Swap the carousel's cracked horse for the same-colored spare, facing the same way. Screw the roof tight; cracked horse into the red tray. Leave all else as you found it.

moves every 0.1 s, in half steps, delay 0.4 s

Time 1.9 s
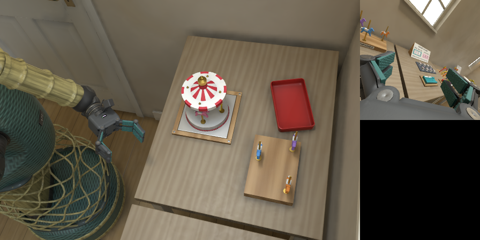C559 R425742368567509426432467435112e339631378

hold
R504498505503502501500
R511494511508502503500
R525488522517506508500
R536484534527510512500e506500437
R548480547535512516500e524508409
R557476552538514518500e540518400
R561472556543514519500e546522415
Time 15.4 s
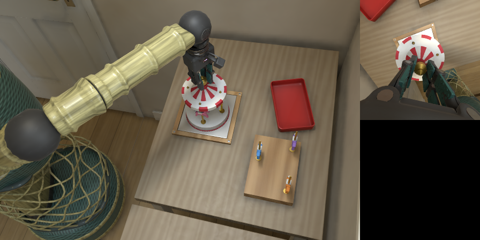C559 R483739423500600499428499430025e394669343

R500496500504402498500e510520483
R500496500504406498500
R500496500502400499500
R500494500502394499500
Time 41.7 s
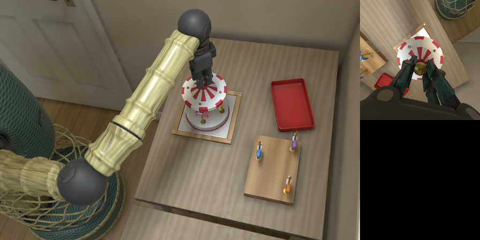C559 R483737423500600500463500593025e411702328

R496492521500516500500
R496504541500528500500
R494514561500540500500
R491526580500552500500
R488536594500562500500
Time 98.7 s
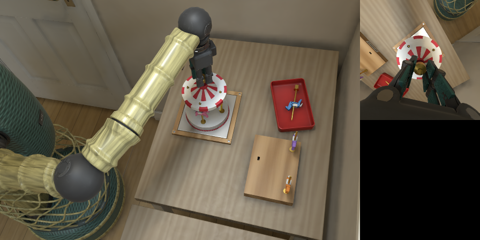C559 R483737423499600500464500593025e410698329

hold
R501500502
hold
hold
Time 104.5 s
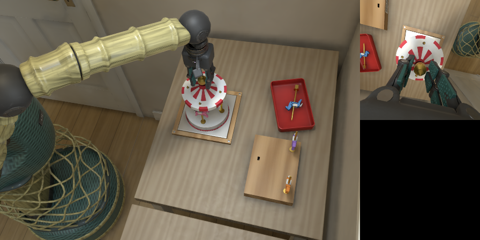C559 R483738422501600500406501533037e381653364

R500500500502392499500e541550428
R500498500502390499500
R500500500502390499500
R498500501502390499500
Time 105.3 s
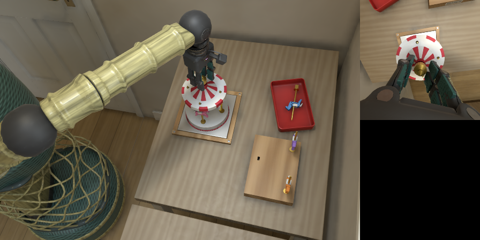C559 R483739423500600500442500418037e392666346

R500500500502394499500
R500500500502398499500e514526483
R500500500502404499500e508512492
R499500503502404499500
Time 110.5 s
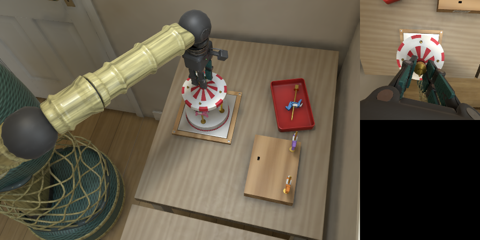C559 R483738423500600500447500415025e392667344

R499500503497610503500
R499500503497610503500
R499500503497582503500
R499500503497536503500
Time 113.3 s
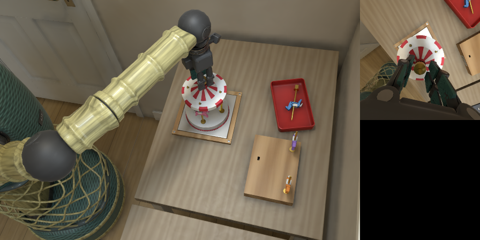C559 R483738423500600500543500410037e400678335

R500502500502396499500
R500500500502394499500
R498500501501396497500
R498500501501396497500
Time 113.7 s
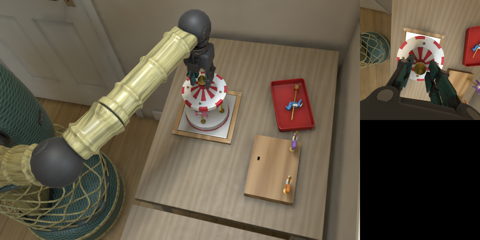C559 R483738423500600500596500472037e402683333

R500500500500394500500
R502500499500396500500
R501500502502396499500
R498500501502396499500
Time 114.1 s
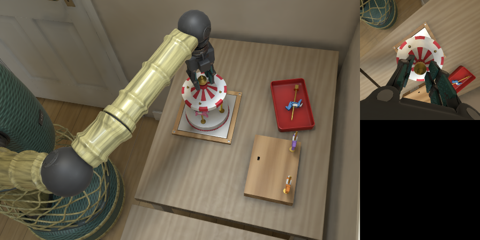C559 R482739423500600500588500548037e406690330

R498500501502396499500
R501502502499396498500
R501502502499422498500
R499500503500464500500
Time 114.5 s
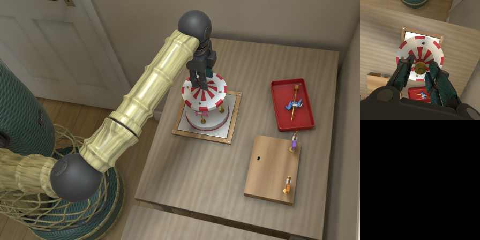C559 R483739423500600500527500596037e409696329

hold
R500498500500500500463
hold
hold
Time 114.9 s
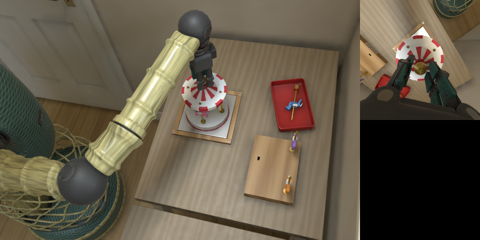C559 R483739423500600500464500593037e411701328

hold
R498500501
R498500501500528500500
R498500501500570500500
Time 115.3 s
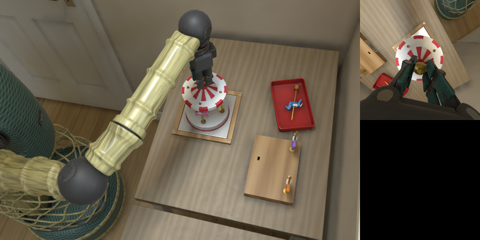C559 R483739423500600500463500593026e411701328

R498500501498596501500
R498500501499606503500
R498500501499606503500
R498500501498604501500
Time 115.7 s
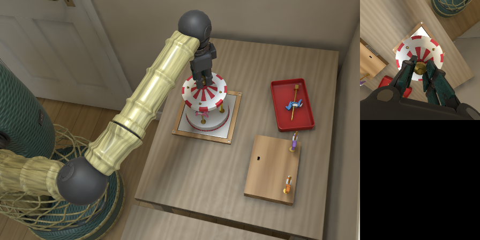C559 R483739423500600500471500596025e411701328

R498500501498604501500
R499500503499606503500
R499498503497606503500
R499498503497604503500
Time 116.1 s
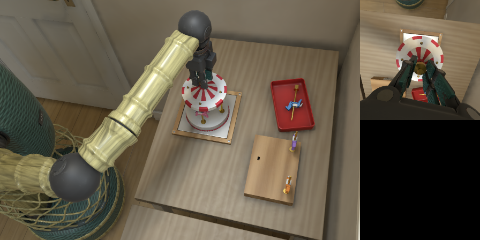C559 R483739423500600500545500589025e409696329

R498498501499604503500
R498498501499606503500
R498498501497606503500
R499498503499606503500
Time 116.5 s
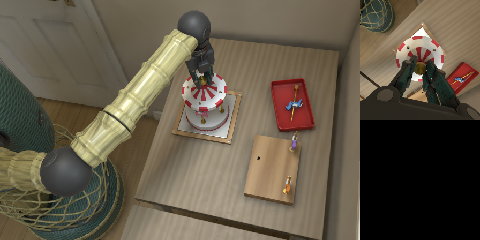C559 R483739423501600500598499522025e406690330

R499498503499610503500
R498498501499610503500
R498498501499610503500e479462527
R499498503499610503500
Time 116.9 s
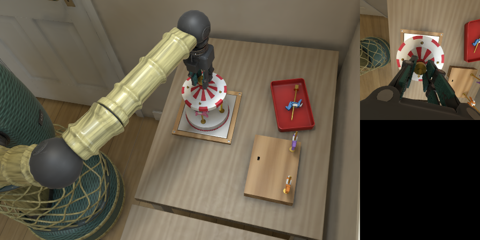C559 R483739423501600500589499454025e402683333

R499498503499610503500
R499498503499610503500
R499498503499610503500
R499500503499610503500
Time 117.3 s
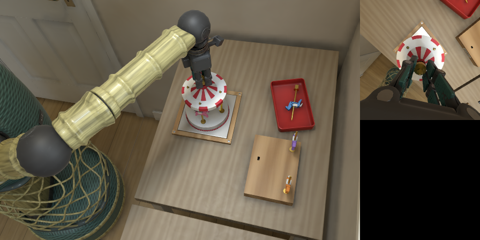C559 R483739423501600500527500404025e398675337

R499500503497610503500e473462544
R499500503497610503500
R499500503497610503500
R499500503497610503500
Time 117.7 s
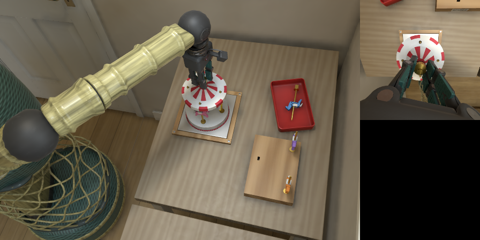C559 R483739423501600501438501422025e393667343

R499500503497602503500
R499500503497562503500
R499500503499522503500
hold
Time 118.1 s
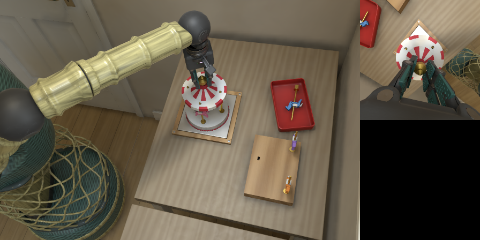C559 R483738422501600501400501493025e387659352

R499500503501500502500
hold
R499500503501498502512
hold
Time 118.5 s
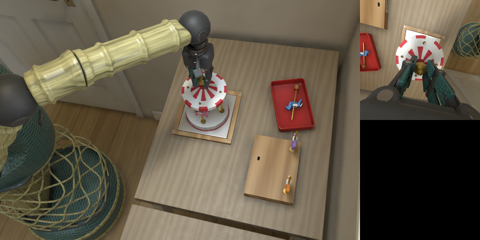C559 R483738422501600500405501532025e383655359

hold
hold
R500498500500492500500
R500498500500454500500
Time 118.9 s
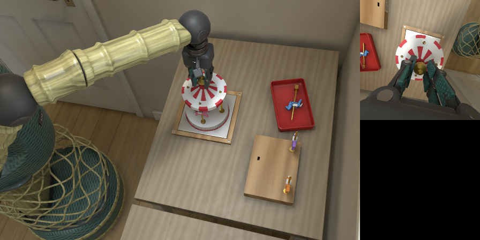C559 R483738423501600500405501532035e383655359

R498500501502412499500e532538443
R501502497502394499500
R502500495502390499500
R498498501502390499500
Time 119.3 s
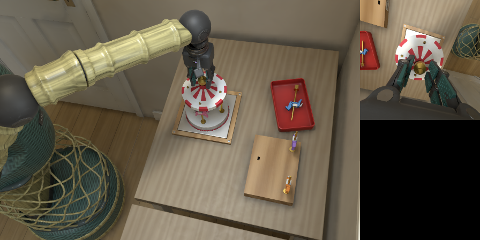C559 R483738423500600500404500529037e384656359

R497500503501392497500
R500500500501390497500
R499500498502390499500
R500500500502390499500
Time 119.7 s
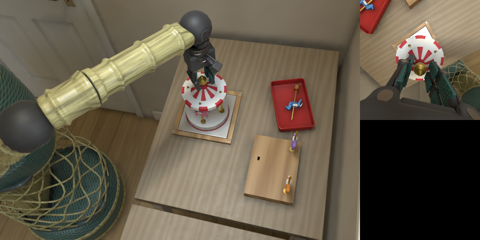C559 R483739422500600500409500458037e390664347

R501500502502392499500
R500500500500400500500
R498500501500406500500e515524485
R498500501502402499500e511518489
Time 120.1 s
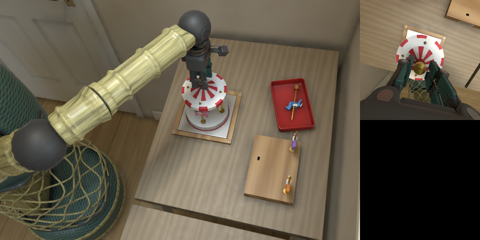C559 R482739423500600500481500402037e396672339

R501500502502396499500
R501502502502394499500
R500502500502394499500
R499500498502396499500
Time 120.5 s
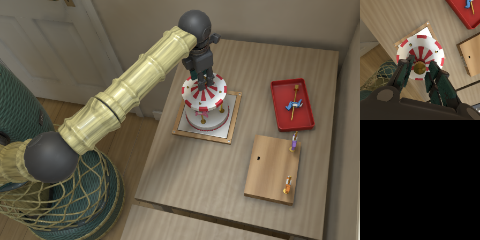C559 R483739423500600500553500415037e400679335

R498498501502396499500
R501500502501394497500
R500502500499396498500
R500500500500396500500
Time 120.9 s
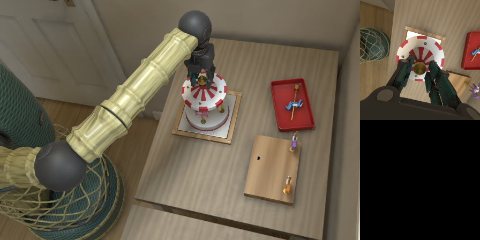C559 R483739423500600500598500479037e404686332

R500500500502396499500
R501500502502396499500
R498500501500396500500
R499500503502396499500
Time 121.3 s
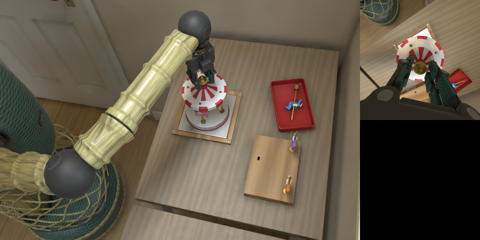C559 R483739423500600500583500555037e407692330

R499502503502396499500
R500500500501404497500
R500500500499440498500
R498500501500478500500
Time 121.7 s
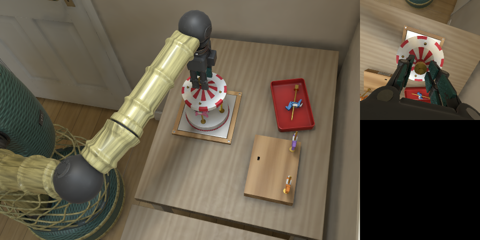C559 R483739423500600500519500598037e410698329

R498498501500496500500
R500498500500500500463
R500500500
hold
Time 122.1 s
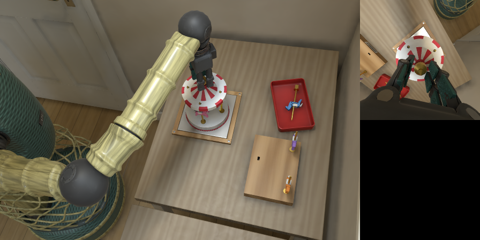C559 R483739423500600500464500593037e412703328

hold
R500500500500508500500
R500500500498544501500
R500500500498584501500
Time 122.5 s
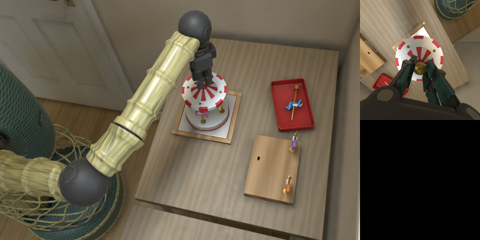C559 R483739423500600500463500593025e412703328

R500500500498602501500
R500500500498604501500
R500500500497604503500
R500500500497606503500
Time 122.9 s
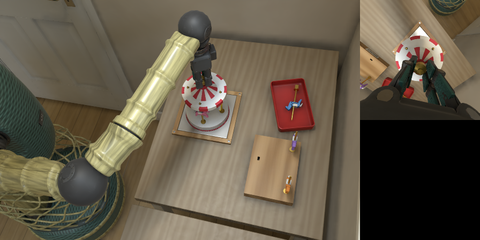C559 R483739423500600500485500599025e411702328

R500500500497604503500
R498500501497606503500
R498500501497604503500
R498498501497604503500
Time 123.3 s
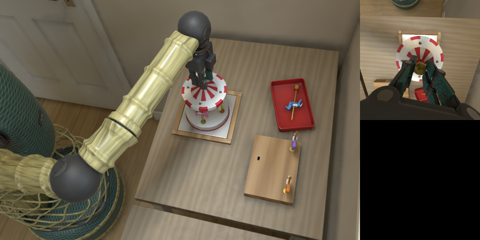C559 R483739423500600501551499586025e409696329

R498498501499606503500
R498498501499606503500
R498498501499606503500
R499498503499608503500
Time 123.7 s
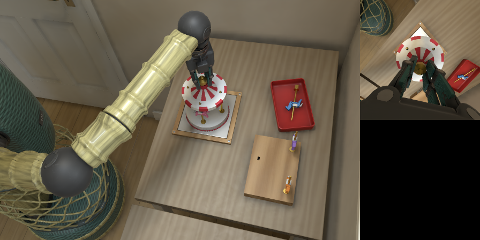C559 R483739423501600500599499514025e406690330

R499498503499608503500
R499498503499610503500
R498498501499610503500
R498498501499610503500
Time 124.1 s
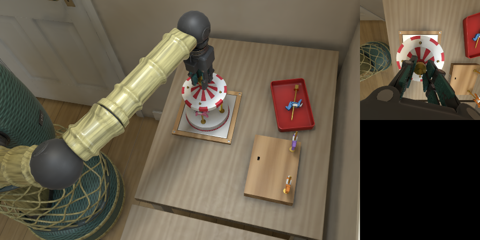C559 R483739423501600500579499439025e402684332

R498498501499610503500e477460532
R499498503499610503500
R499498503497610503500
R499500503497608503500
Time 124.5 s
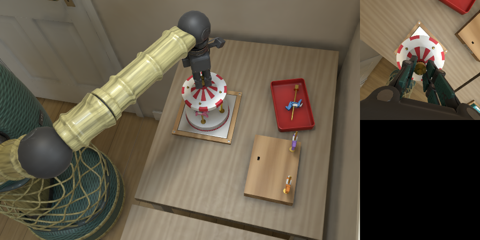C559 R483739423501600500508500400025e398676337

R498500501497610503500
R499500503497610503500
R499500503497610503500
R499500503497610503500
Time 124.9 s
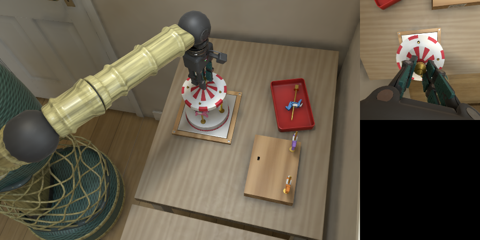C559 R483739423500600501431501427025e393668343

R499500503497588503500
R501500502499544503500
R500500500499512503500
hold
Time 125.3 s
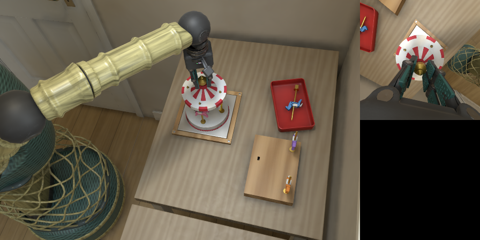C559 R483739422501600501400501502025e387660351

hold
R499500503501500502512
hold
hold
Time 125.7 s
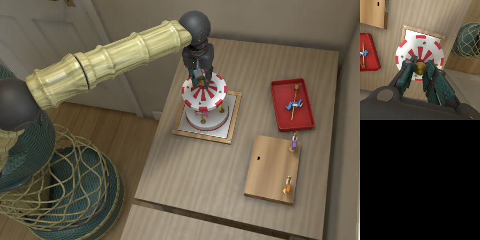C559 R483739422501600500405501532025e384657357

hold
R500500500500480500500
R500498500500438500500e526528454
R499498498502404499500
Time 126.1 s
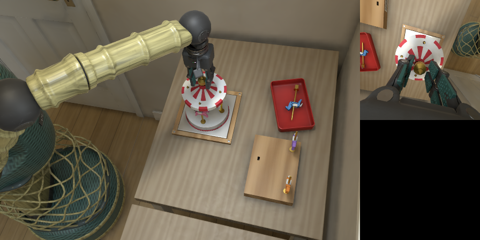C559 R483739423500600500405500532037e384657357

R502500495502394499500
R500500500501394497500
R498498505501392497500
R498500501502392499500
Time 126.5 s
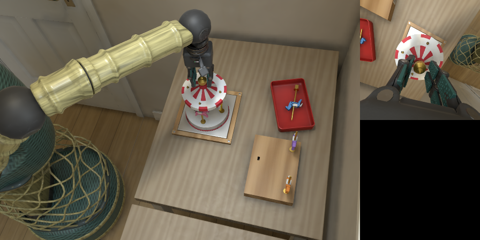C559 R483738423500600500400500502037e387660353

R501502497502394499500
R502500499502396499500
R498498501502394499500
R498500501502394499500
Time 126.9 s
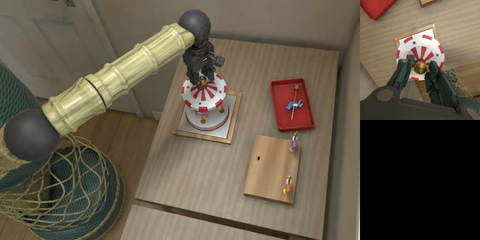C559 R482739423500600500430500428037e393668343

R500500500502394499500
R500500500502396499500
R499500503501402497500e510518493
R498500501501404497500
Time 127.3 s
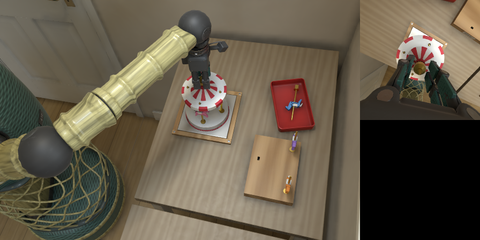C559 R483739423500600500493500400037e398676337

R498500501500400500500
R502502499500396500500
R503502501502394499500
R498500501502392499500
